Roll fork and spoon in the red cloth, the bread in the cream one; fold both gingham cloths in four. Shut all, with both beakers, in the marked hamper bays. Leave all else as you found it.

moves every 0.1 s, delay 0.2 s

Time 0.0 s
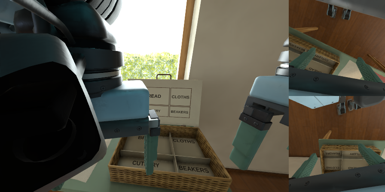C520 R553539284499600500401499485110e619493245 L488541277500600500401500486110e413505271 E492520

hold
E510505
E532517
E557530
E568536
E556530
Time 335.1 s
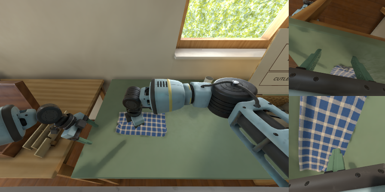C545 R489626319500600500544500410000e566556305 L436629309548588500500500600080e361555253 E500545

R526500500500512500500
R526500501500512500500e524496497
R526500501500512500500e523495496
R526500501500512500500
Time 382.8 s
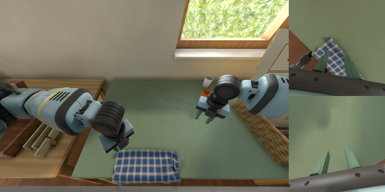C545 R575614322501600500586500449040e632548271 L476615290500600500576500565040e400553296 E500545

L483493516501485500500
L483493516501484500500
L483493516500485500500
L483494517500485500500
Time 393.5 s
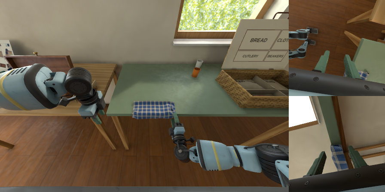C545 R548639344500500600500600500060e611597272 L449604316500600500500500600040e380546282 E500545

R500499500
R500497500
R500495501
R500494500
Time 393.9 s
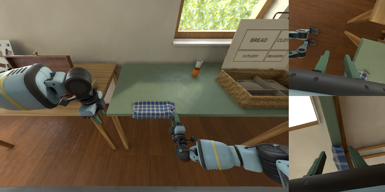C545 R548639345500499600500600501060e611597272 L449604316500600500500500600040e380546282 E500545

R500494500
R500494499500500500494e502495503
R500497497
R500499495500500500490
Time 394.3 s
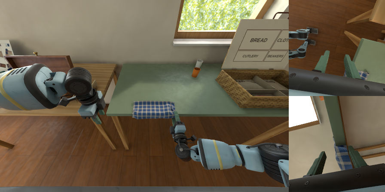C545 R548636345500499600500600501060e612596272 L449604316500600500500500600040e380546282 E500545

R500500494
R500498495
R500497495500500500493
R500496497
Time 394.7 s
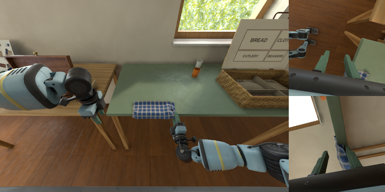C545 R548635343500499600500600501046e613595272 L449604316500600500500500600040e380546282 E500545

R500497500500500500495
R500497503
R500498505
R500498505500500500496
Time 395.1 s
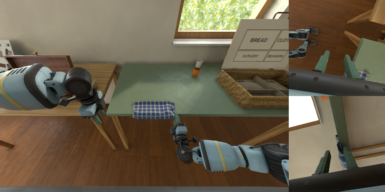C545 R548634342500500600500600500034e614594271 L449604316500600500500500600040e380546282 E500545

R500499505
R500500504
hold
hold
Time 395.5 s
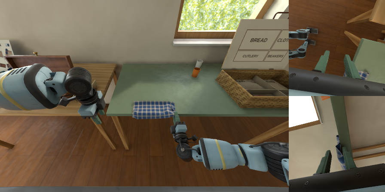C545 R549633344500500600500600500030e614594272 L449604316500600500500500600040e380546282 E500545

hold
R499500501500500500494
R499501502499500500486
R500502502
R500503501500500500493
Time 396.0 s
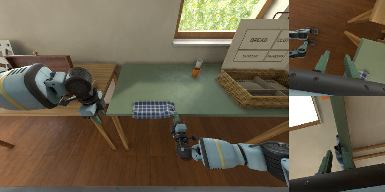C545 R548633345500500600500600500018e613594272 L449604316500600500500500600040e380546282 E500545

R500504500
R500505500500500500495
R500504500
R500503500
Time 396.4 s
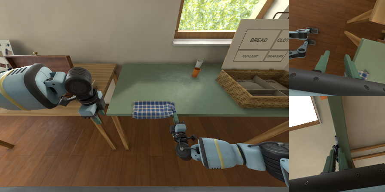C545 R548635345500500600500600500003e613594272 L449604316500600500500500600040e380546282 E500545

R500502500
hold
R501501500
hold
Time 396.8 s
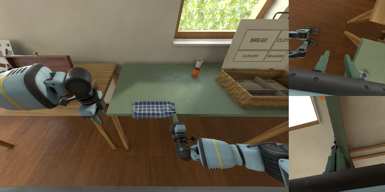C545 R548636345500500600500600500002e612595272 L449604316500600500500500600040e380546282 E500545

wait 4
R500499500
R499497500
R499495501
R499494500
R499494500
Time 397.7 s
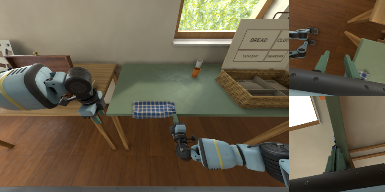C545 R548635345500500600500600500002e612595272 L449604316500600500500500600040e380546282 E500545

R499494500
R499495500
R499497499
hold
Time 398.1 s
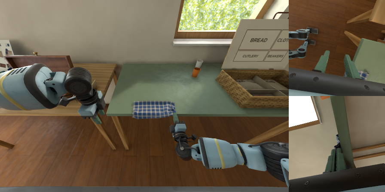C545 R548633345500500600500600500002e613594272 L449604316500600500500500600040e380546282 E500545

R500499500
hold
hold
hold
R498500499 B501499500
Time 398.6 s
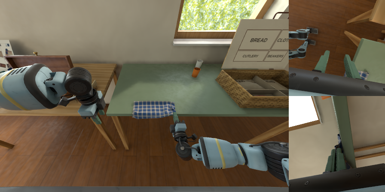C545 R548632345500500600500600500002e613594272 L449604316500600500500500600040e380546282 E500545

R497500498e497500503 B502497500
R495501498e496500504 B503495500
R494501497 B503494500
R492500496 B504492500
R490500495 B505490500
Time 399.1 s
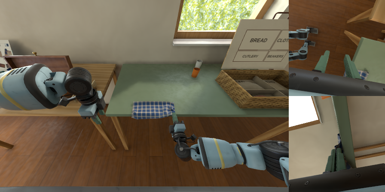C545 R546632344500500600500600500002e612594273 L450604316500600500500500600040e380546282 E500545

R489500495 B506489500
R489501494 B506488500
R487500493 B507487500
R486500492 B507487500
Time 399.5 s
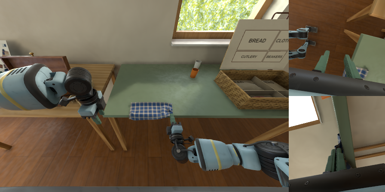C545 R542632342500500600500600500002e609596273 L449604316500600500500500600040e380546281 E500545

R486500493 B508486500
R486500493 B508486500
R486500493e489505504 B507486500
R486500493e489504504 B507486500
